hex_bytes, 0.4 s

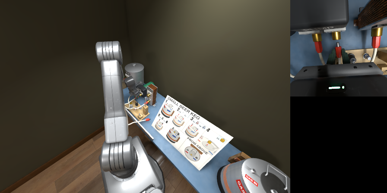R -88 706 679, 16 98 14, 66 0 -75, 19. Base. Camera 1528, 0 72 70, 100 0 0

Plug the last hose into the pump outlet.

8C57FB83B7FD821801FF4801802803
